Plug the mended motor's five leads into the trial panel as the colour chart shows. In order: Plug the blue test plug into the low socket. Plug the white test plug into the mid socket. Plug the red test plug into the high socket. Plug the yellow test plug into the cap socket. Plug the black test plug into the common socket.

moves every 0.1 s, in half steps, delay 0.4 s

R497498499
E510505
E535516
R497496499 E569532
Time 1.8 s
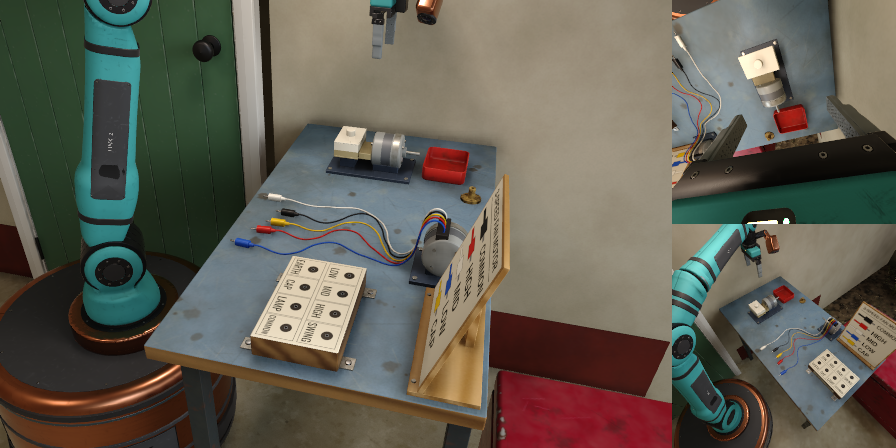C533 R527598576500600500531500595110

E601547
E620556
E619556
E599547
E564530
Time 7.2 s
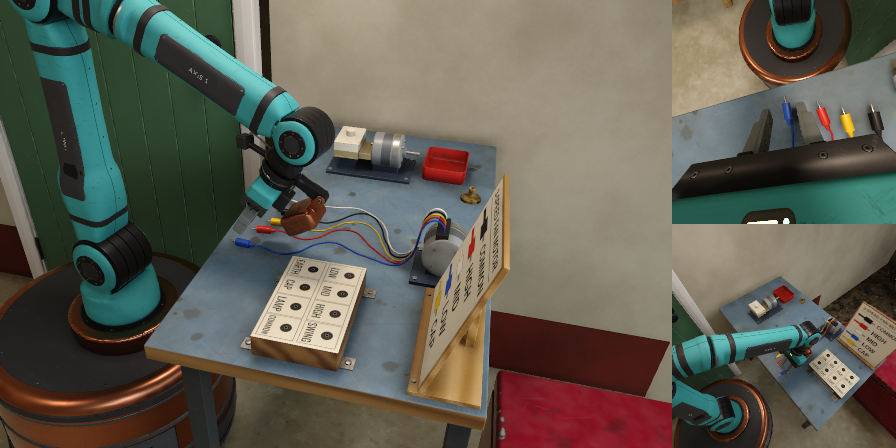C533 R456652479450585516530500595034

R494546502500504500500
R494542502
R496534501
R498524501
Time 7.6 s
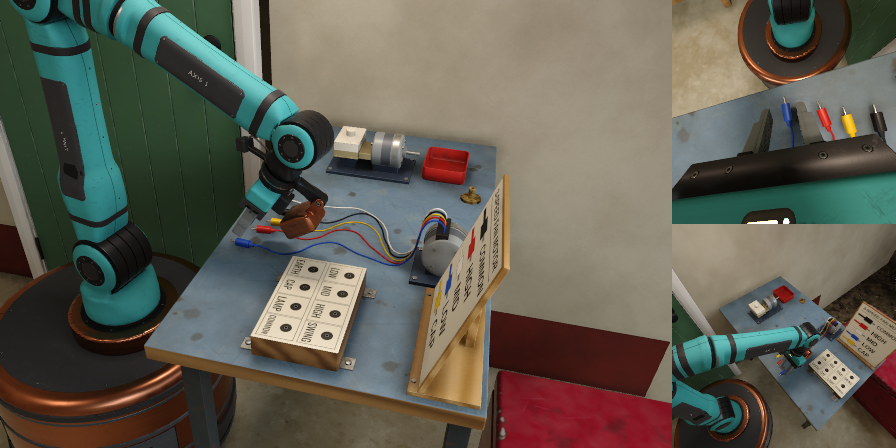C533 R456656479450585516531500595034

R498516501
hold
hold
hold
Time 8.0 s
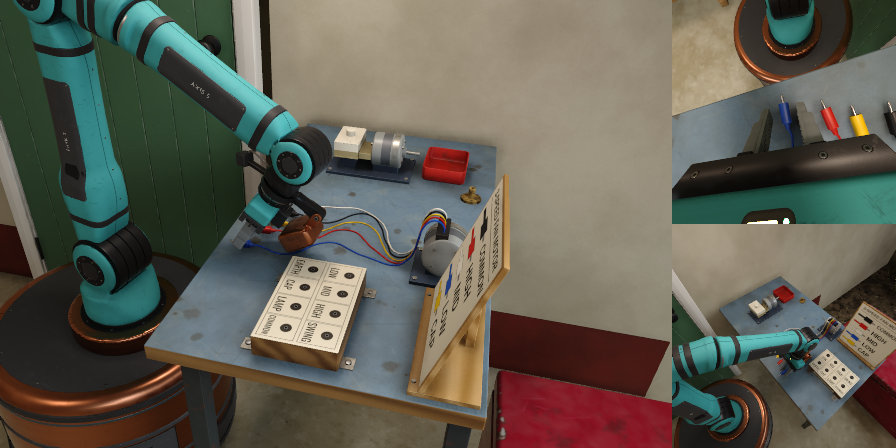C533 R456662479450585517533500595034

R499498503500502500466
hold
hold
R498498501
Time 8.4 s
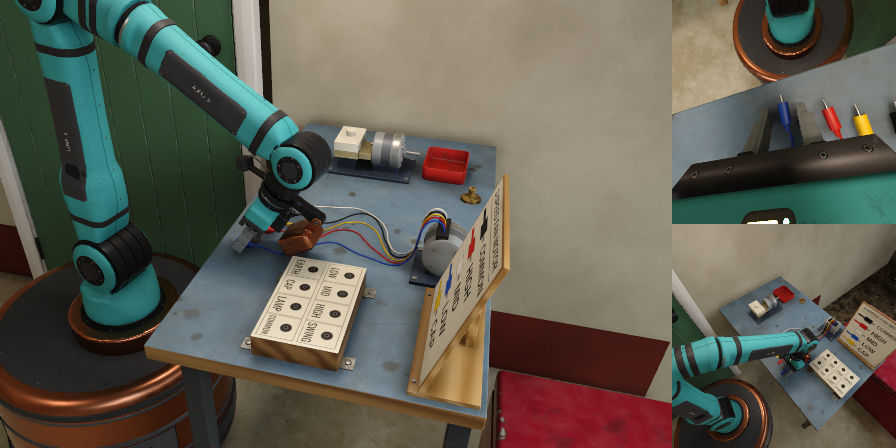C533 R456663479450585517533500595034

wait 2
R502476499498500494500
R505452496496500489500
R515426488491500475500
R526416482487502464500
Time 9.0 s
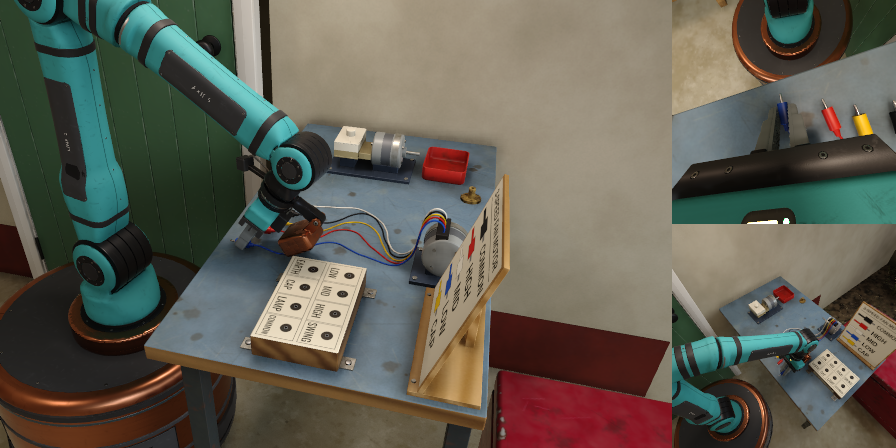C533 R456663479450585518533500594013

R537418474484504455500
R544426469483506453500
R549438465482508451500
R551448464481510454500
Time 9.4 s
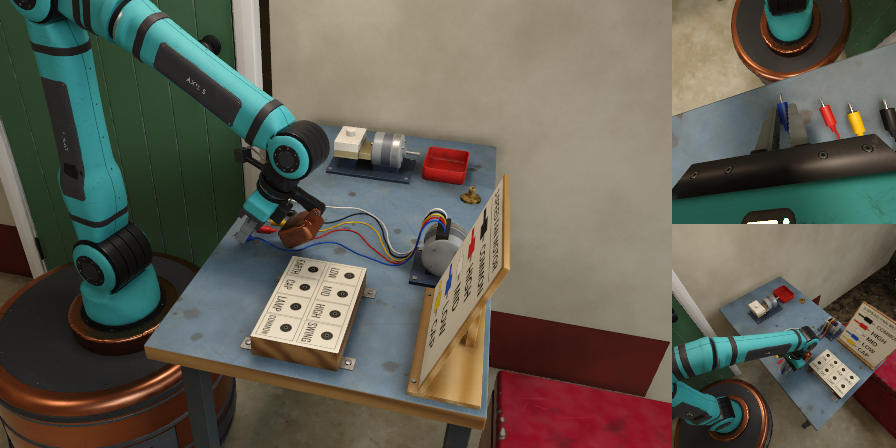C533 R457656478456589515534500594013

R554456462479510452500
R555460460479512453500
R557466461478512453500
R557472460479512452500
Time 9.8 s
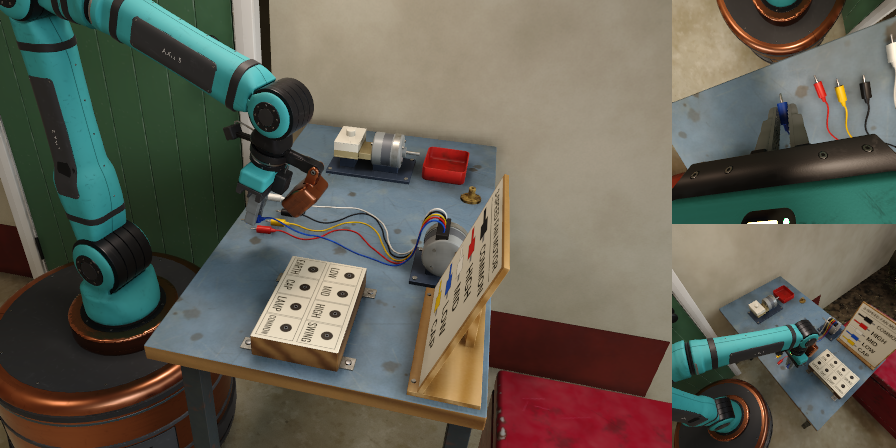C533 R464645473481598508537500593013

R559476460476510454500
R558480459477510453500
R560484459475510454500
R559486458474508455500
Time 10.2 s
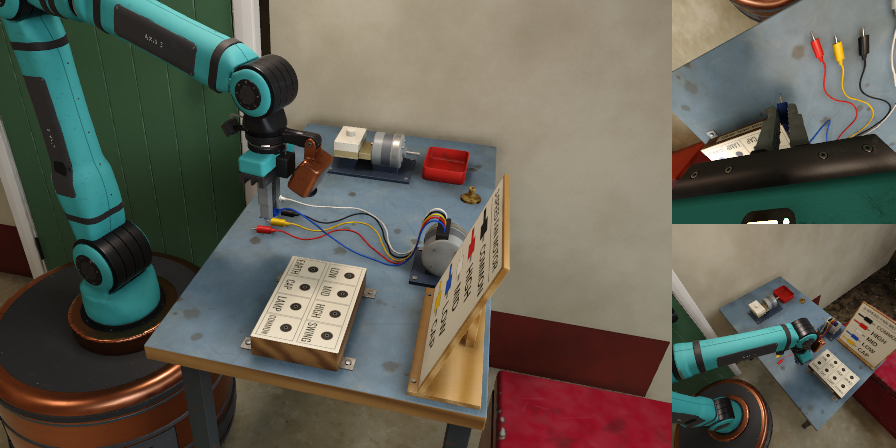C533 R473639467506600497543500590013

R560492459474508455500
R561496457475506454500
R561500457473504453500
R561506458473502453500
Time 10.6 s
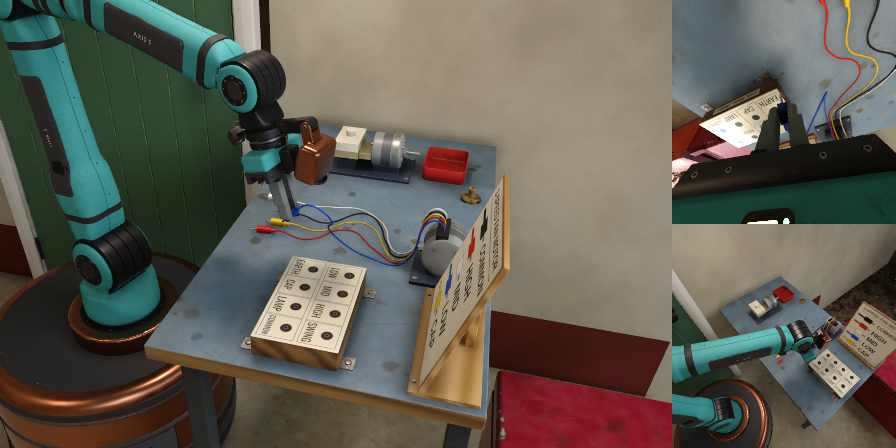C533 R484635459533593482548500588013

R559514459473502453500
R558522461474502455500
R551528465476502459500
R544534469479502464500
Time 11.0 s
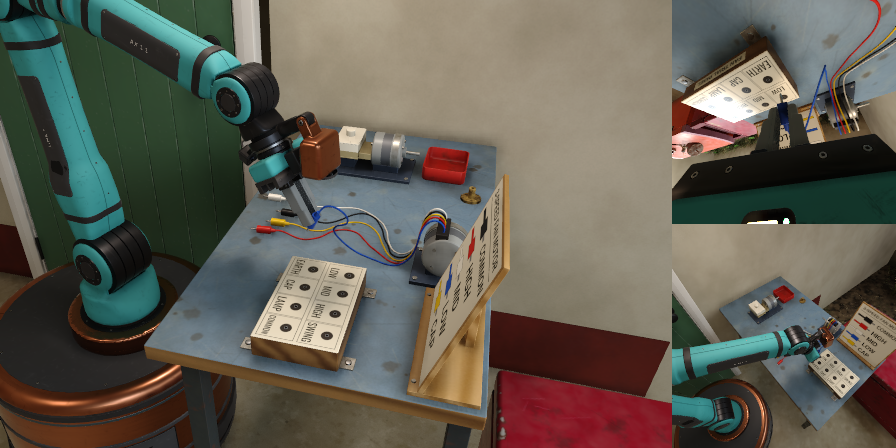C533 R493635453551580470551500586013

R531540477485500474500
R521542485491500485500
R511534491
R503524498
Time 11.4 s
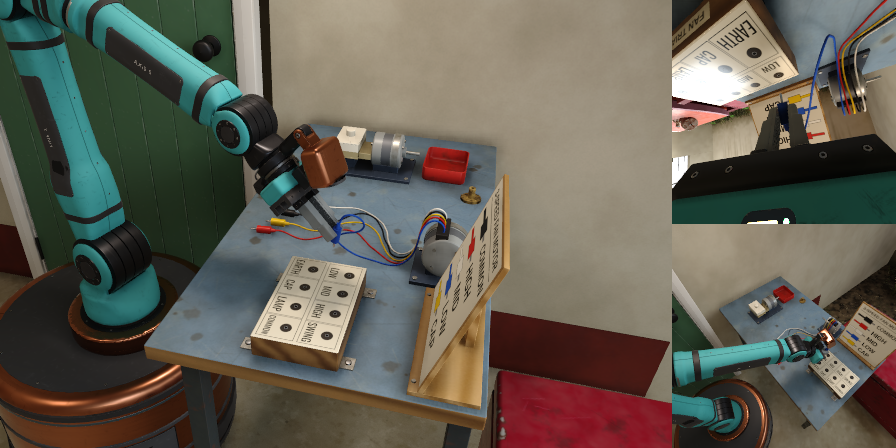C533 R503639446569559458552500586013

R500512500
hold
hold
hold
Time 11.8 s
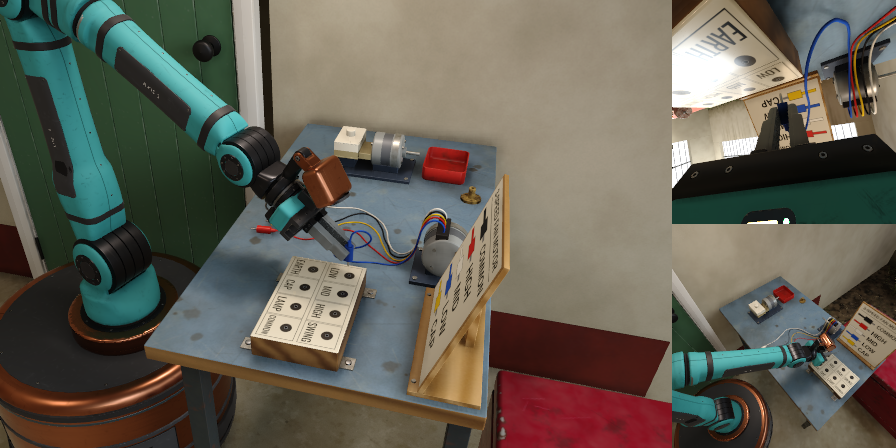C533 R506645444573552456552500586013

hold
R498504501
R500510500
R500514500
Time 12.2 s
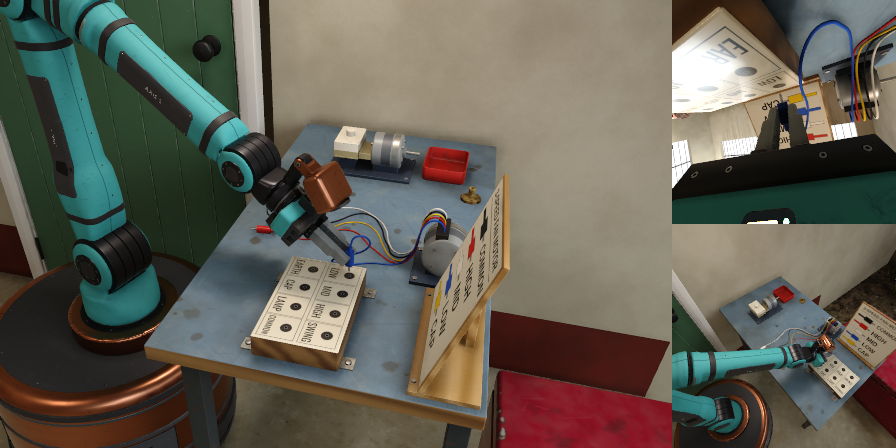C533 R506646444573552456552500586013

R500512500
R498512501
R497512502
R498518501
R498522501
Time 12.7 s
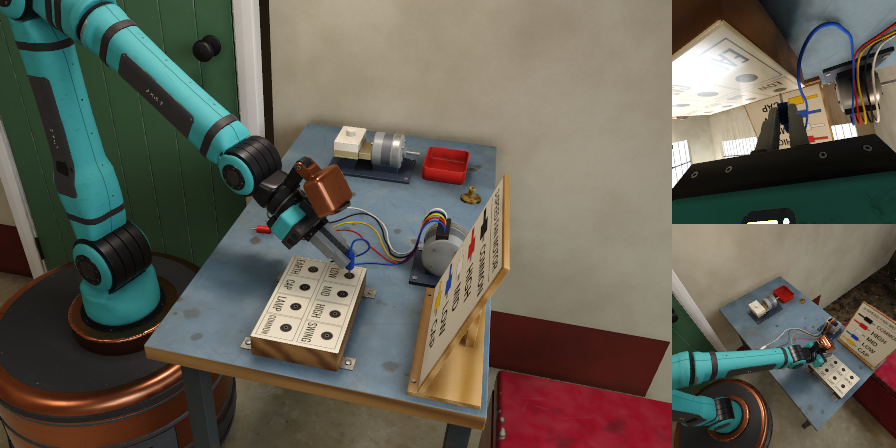C533 R506648444573552456552500586013

R498526501500500500500
R498526501
R498526501
R498522501
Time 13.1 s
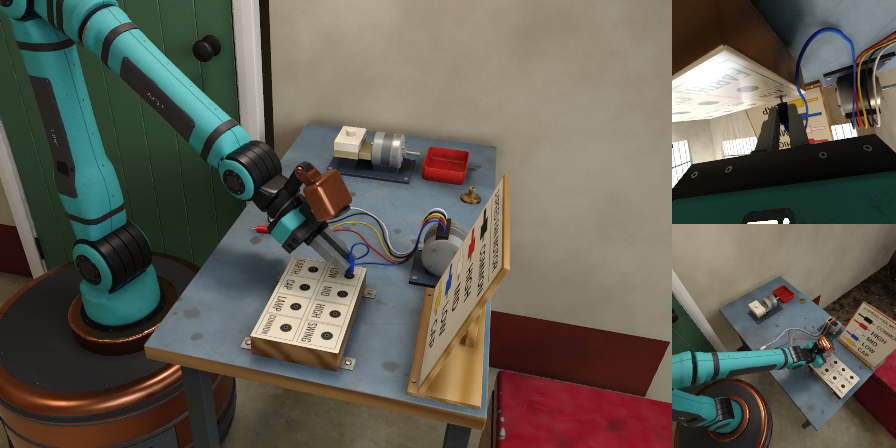C533 R506651444573552456552500586013

R498520501
R498518501
R498510501
R498500501
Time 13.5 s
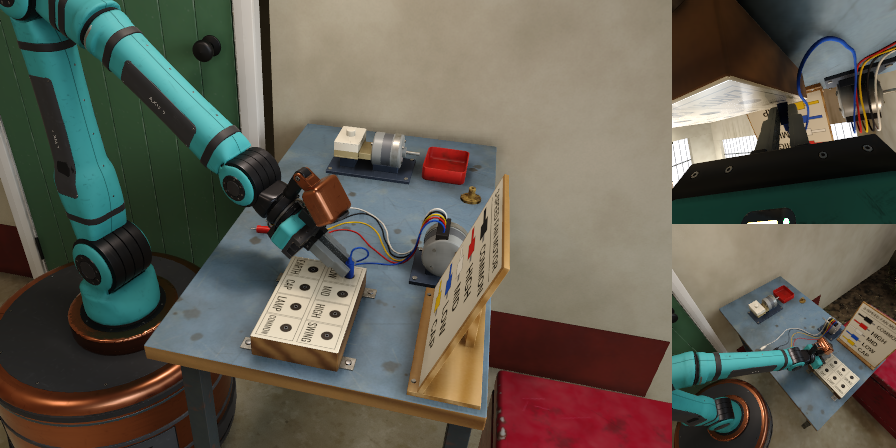C533 R506652444574550455552500585013

R498496501
hold
R498494501
hold
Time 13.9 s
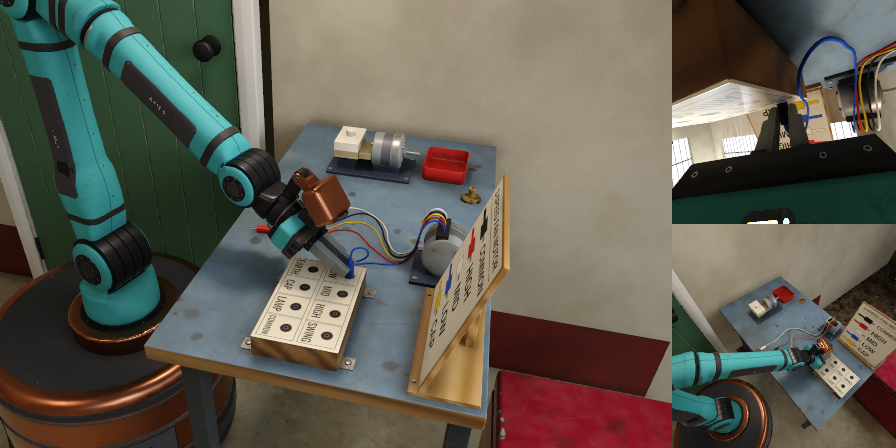C533 R506652444574550455552500586013

hold
R498494501500500500511
hold
hold
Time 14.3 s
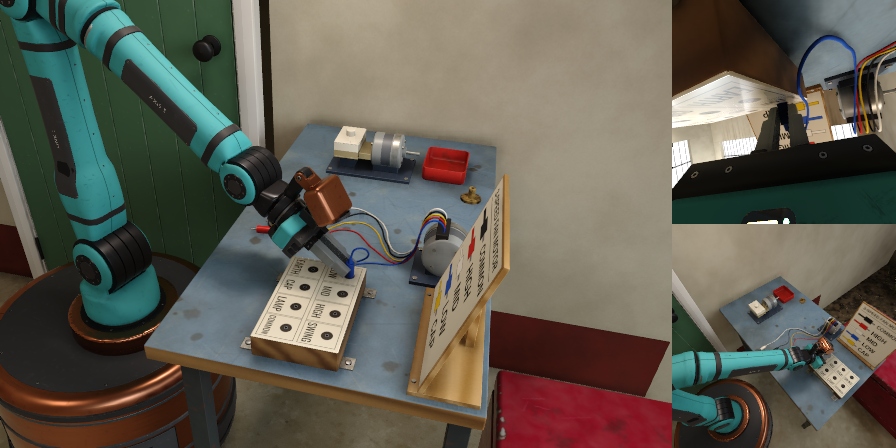C533 R507652444573552456552500586013

hold
R497496502
R486480508501500502500
R476462519504498507500
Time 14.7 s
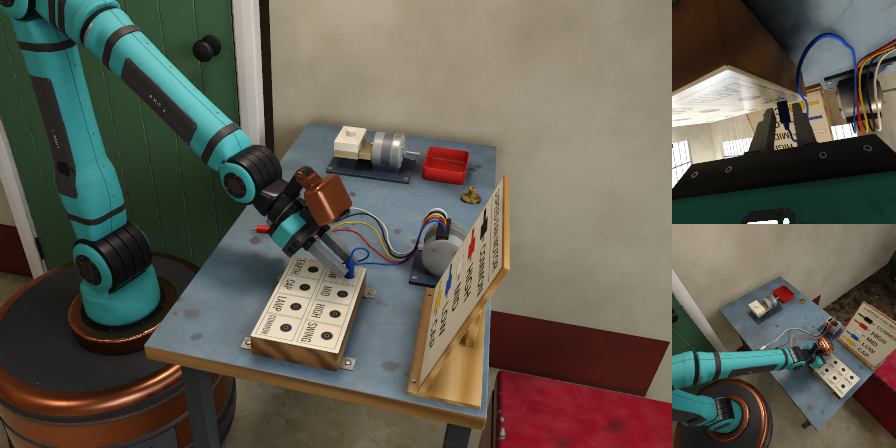C533 R507652444573552456552500586024

R464438538510496517500
R455422557518494529500
R451422571521492539500
R451426579522492542510
R454438581522492543500
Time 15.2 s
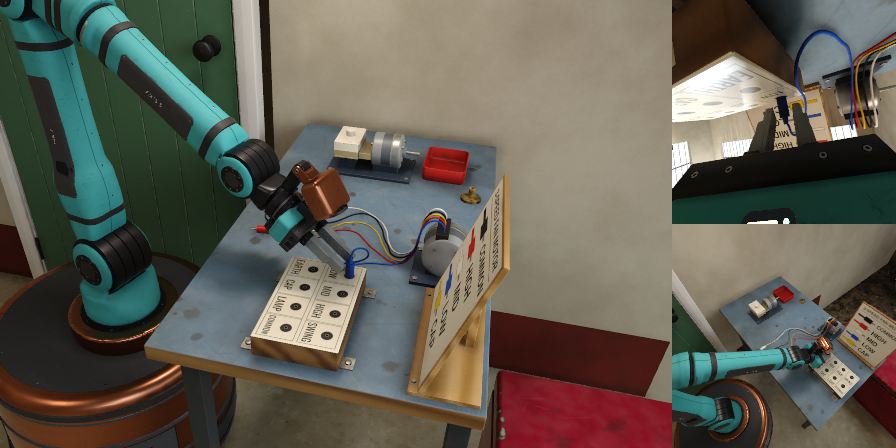C533 R503646448571557458551500586024

R458448585524492544500
R460458585524492544500
R460466587523492544500
R461472587523494545500
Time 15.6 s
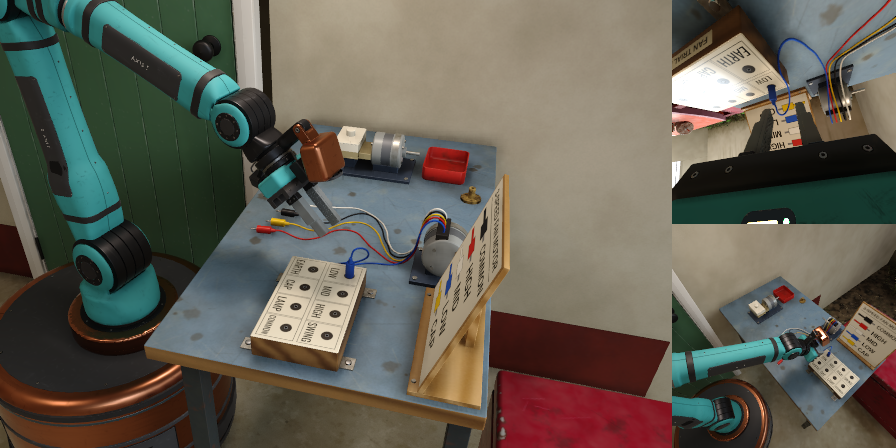C533 R496635460557576469547500588034

R461478589522494545500
R461484590522494545500
R463492589522494547500
R463498590522492547500
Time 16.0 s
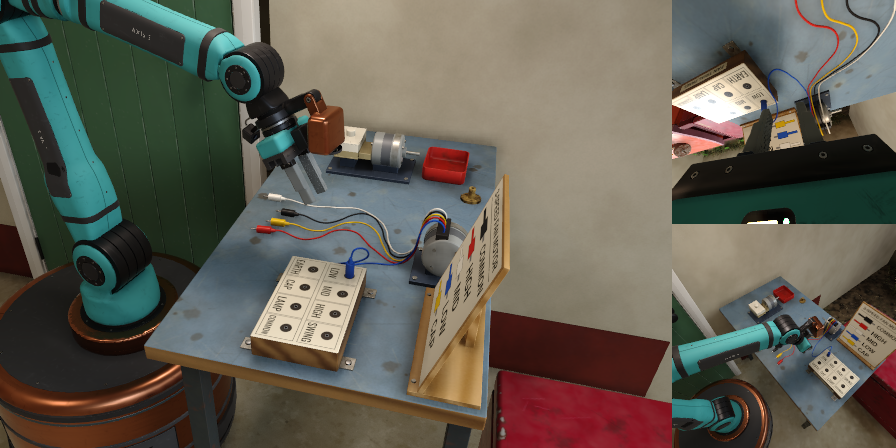C533 R490630472541589480544500590034

R462504590522492547500
R461510590520492546500
R462516588520492546500
R463524587519490546500
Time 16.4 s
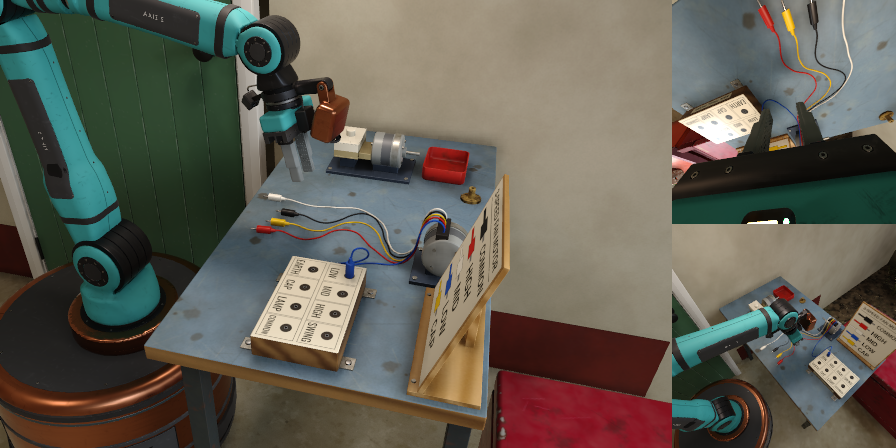C533 R484628486518598492541500591034

R462532587519490546500
R463542586518488547500
R463550584517488547500
R465564580517486547500
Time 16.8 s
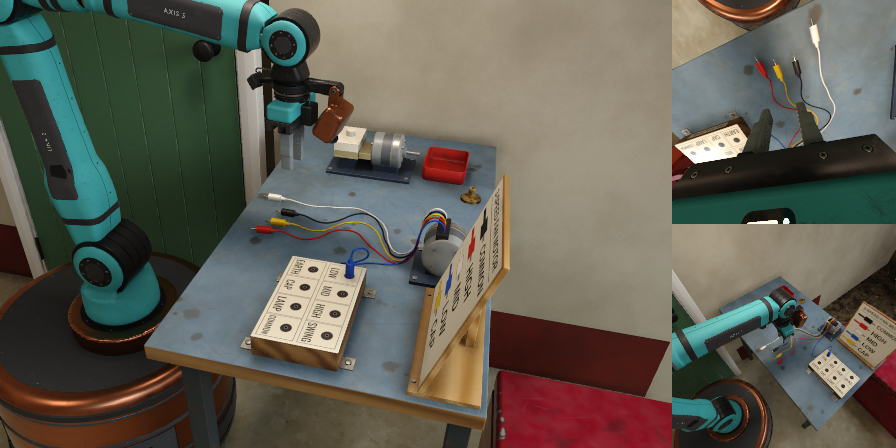C533 R478630502490599503536501593034

R468576574515486546500
R471584561512486538500
R478586546509490531500
R485574529505494519500
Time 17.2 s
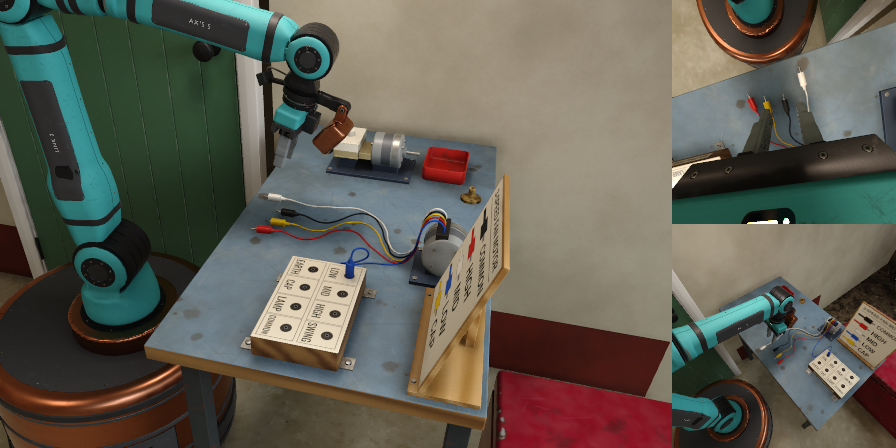C533 R472637513468594510530500595034

R492558517
R496536507503498503500
hold
hold
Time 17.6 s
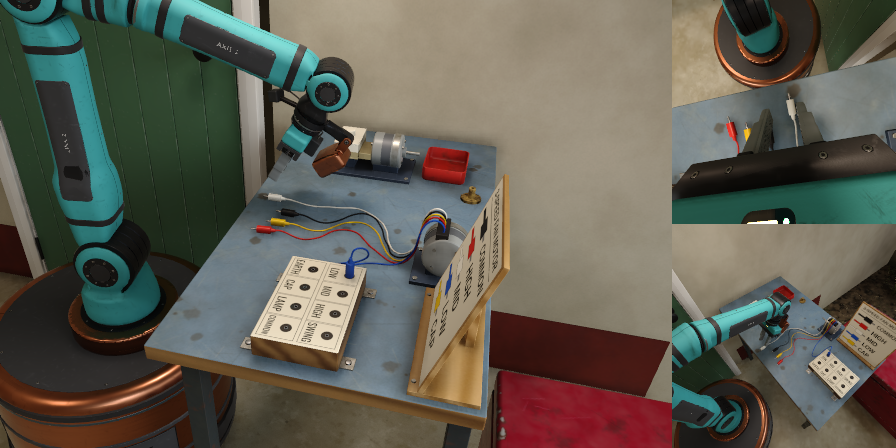C533 R469650522450586512524500597034

hold
hold
R496510501
R496520501
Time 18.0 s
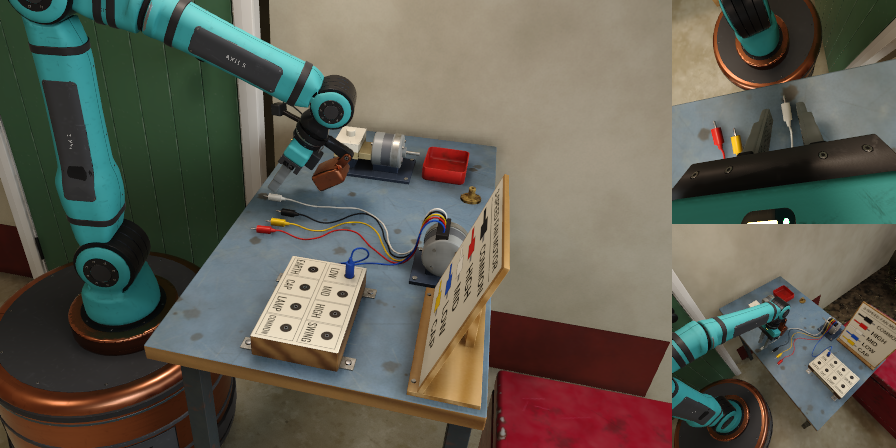C533 R468655523448585512523500597034

R494532501500502500500
R494534501500504500500
R496532501
R496526501
R498518500
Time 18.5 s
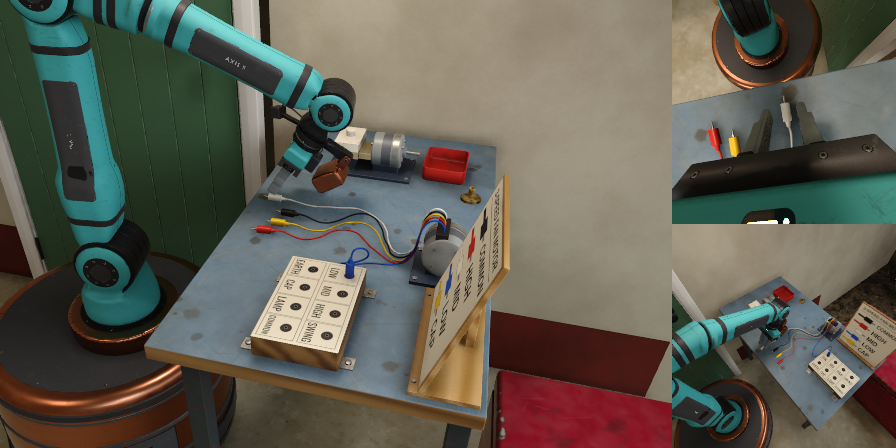C533 R468659523448585513523500597034

R498510500
hold
hold
R498498500500500500466
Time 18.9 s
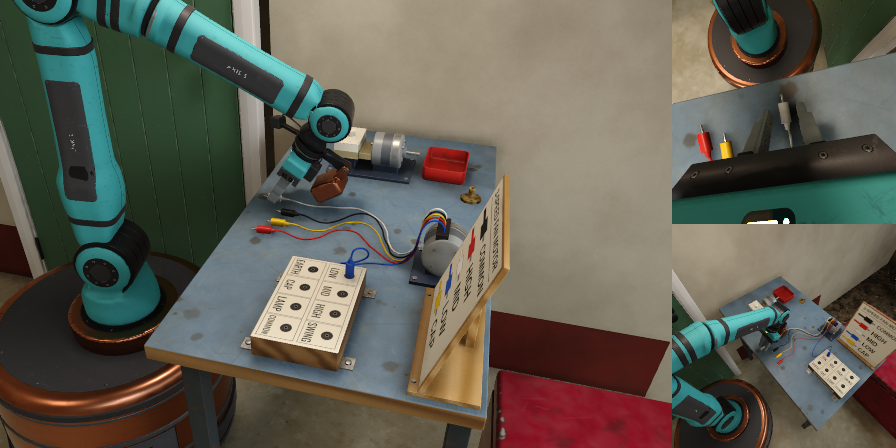C533 R468663523448585513524500597034

hold
hold
hold
hold
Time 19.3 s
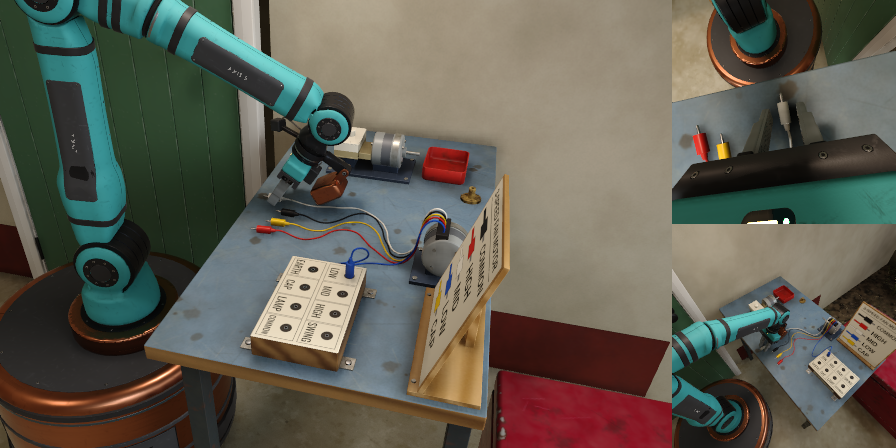C533 R468663523449585513524500597034

hold
R499478496499502494500
R501456489497502488500
R508426473492506477500
R515412455490510468500
R522408436487514460500
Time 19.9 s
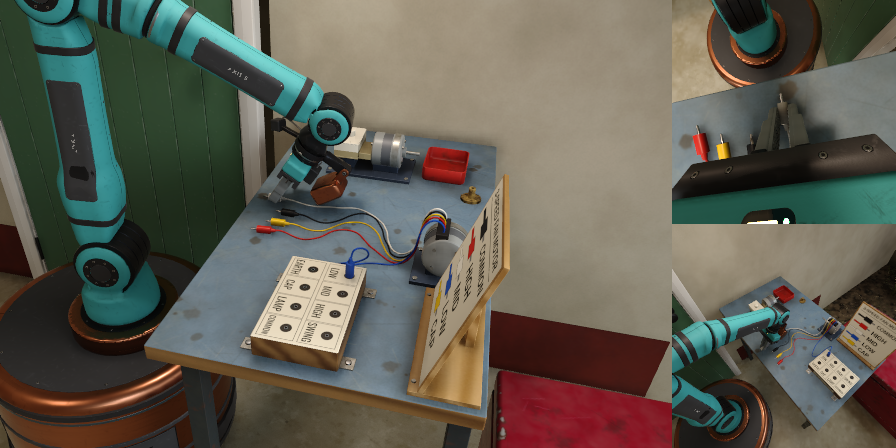C533 R468663523448585513524500597013

R527414426486514456500
R529426418484514455500
R532434412483512455500
R533442408482512455500
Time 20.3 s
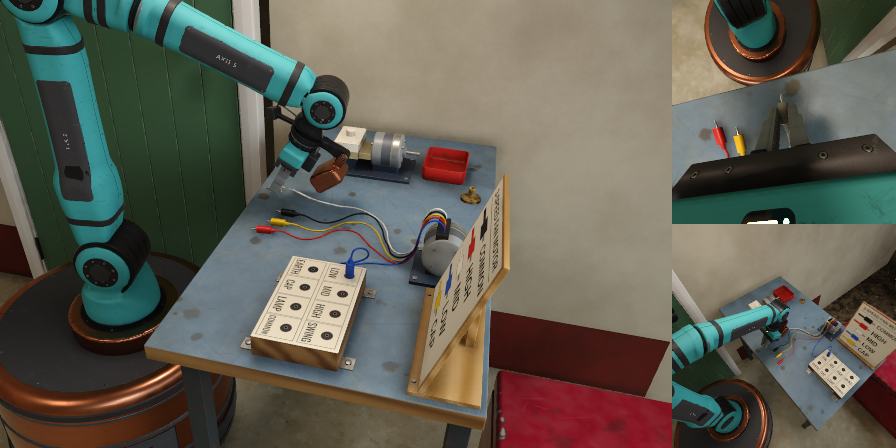C533 R470653519460591512528500596013

R535448404481510456500
R537454402480510454500
R538460398479508454500
R539464397479508455500
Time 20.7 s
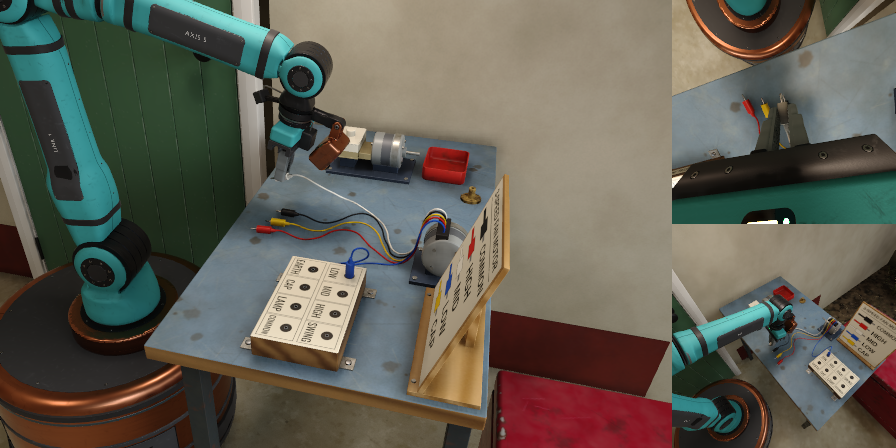C533 R475640504487599505536500593013

R539468395478508455500
R538474395478508455500
R540478396477508455500
R539484395477508456500
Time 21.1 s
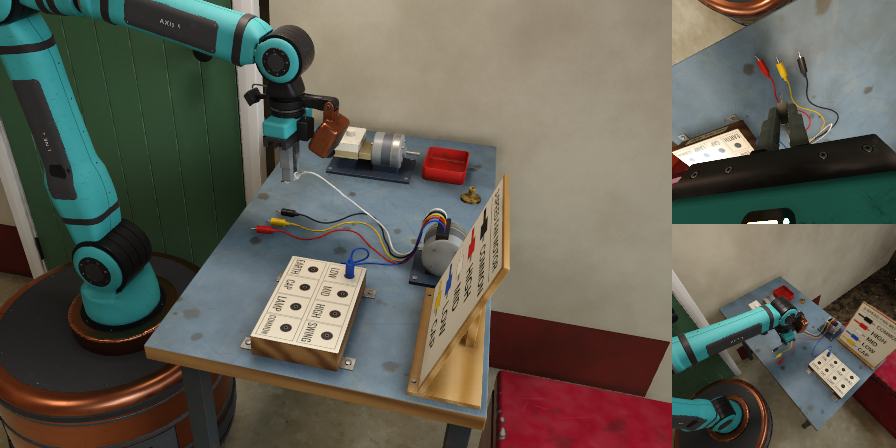C533 R481634490509600497541500591013

R539490394476510456500
R541496394476510456500
R540502394475512457500
R540510397474512457500
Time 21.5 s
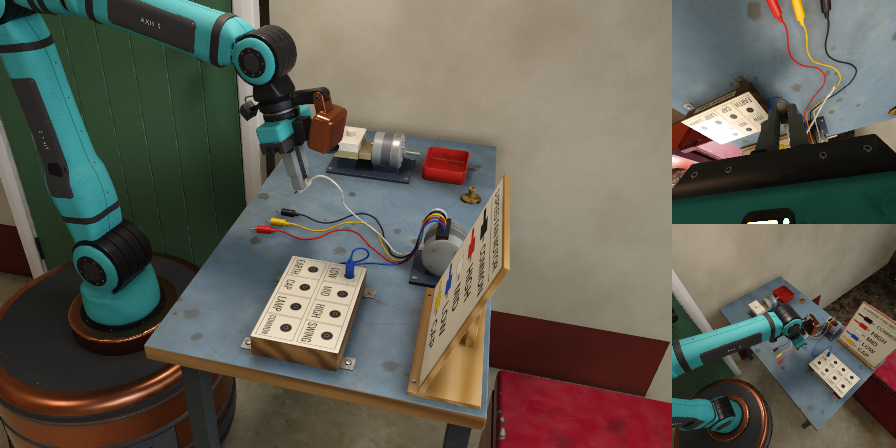C533 R488629471534592483545499589013

R539518398474512457500
R537530400473512458500
R535542404474512460500
R530558415476510465500
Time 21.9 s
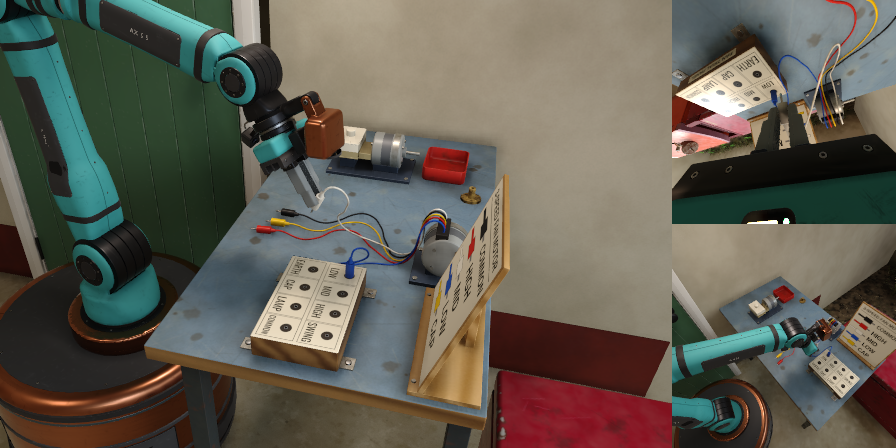C533 R494629456551581471549500587013

R525564432480510473500
R516566456486506483500
R509558474
R504542488
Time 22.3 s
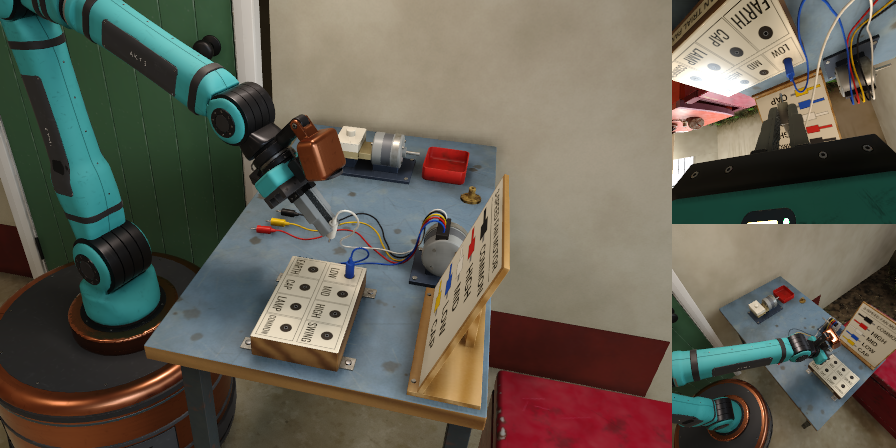C533 R500634440565563457555500584013

R498526494
hold
R497504500
hold
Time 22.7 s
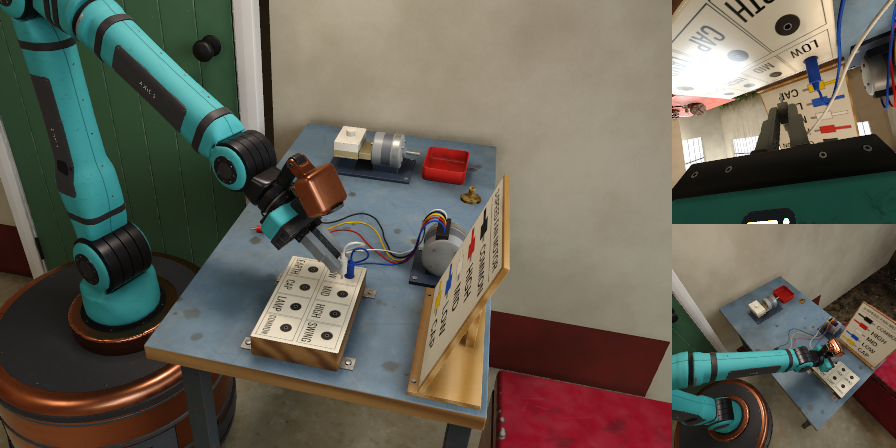C533 R503644433569553451558500582013

hold
hold
R500500503
R501500504500500497500
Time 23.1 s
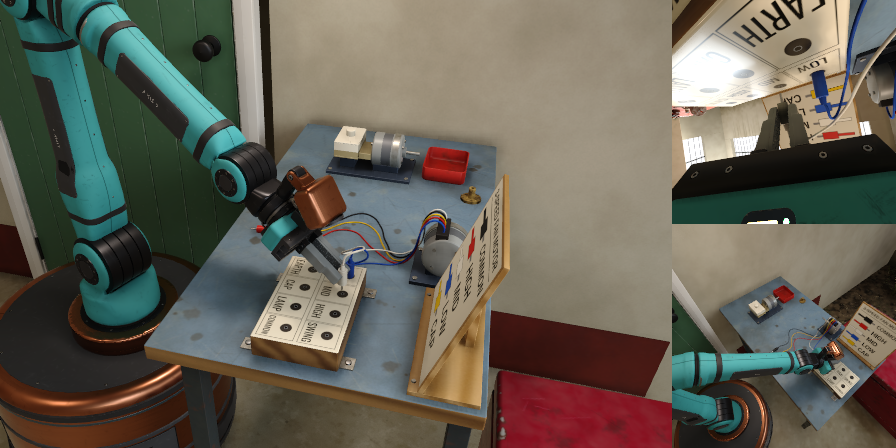C533 R503646432569552451558501582013

R501504504
R500506503
R498508501
R499508498
R497510500
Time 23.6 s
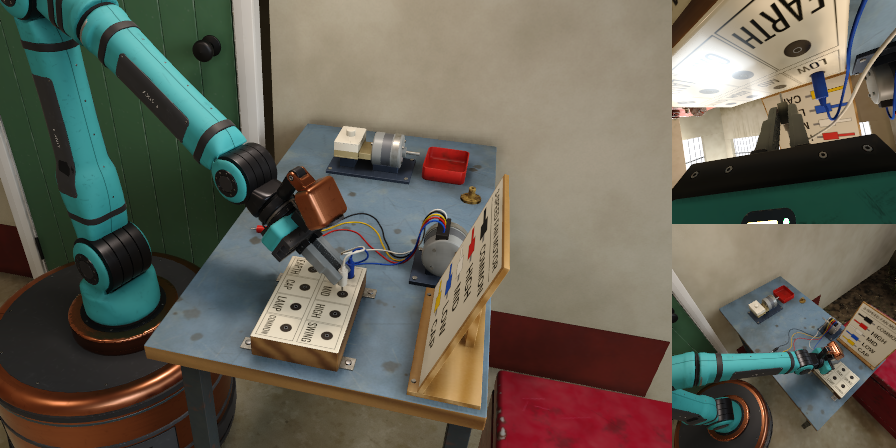C533 R503647432570552451558500582013

R497514500
R498518501
R498522501
R498526501
